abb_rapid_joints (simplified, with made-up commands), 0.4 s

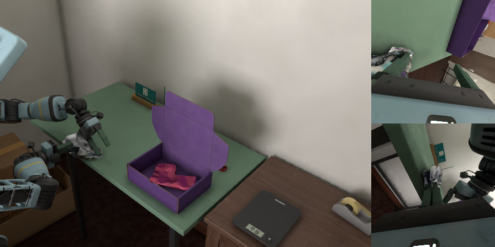R joints 82 -17 -110 71 -33 -80 -160, 480 233 15, 94 34 -5, 6 -3 100, 2. L joints 73 33 -43 93 -101 63 55, 586 99 59, 25 -72 -65, 21 -61 76, 110. Torso joints 375. Base. Camera 279 -1079 1000, 42 71 -56, 87 -48 5
T_ROB_R: MoveAbsJ [82.0,-17.2,-110.4,71.1,-32.8,-79.7,-160.4], v10, fine, tool0;
T_ROB_R: g_MoveTo 1.8;
T_ROB_L: MoveAbsJ [72.7,33.5,-43.1,93.5,-100.6,63.1,54.6], v10, fine, tool0;
T_ROB_L: g_MoveTo 109.7;
Set_torso [374.6];
Set_base [0.0,0.0,0.0];

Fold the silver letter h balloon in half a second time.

T_ROB_R: MoveAbsJ [81.8,-17.2,-110.5,70.9,-32.5,-79.1,-160.1], v10, fine, tool0;
T_ROB_R: g_MoveTo 3.8;
T_ROB_L: MoveAbsJ [71.9,34.5,-42.2,93.9,-105.8,59.9,61.4], v80, fine, tool0;
T_ROB_L: g_MoveTo 109.8;
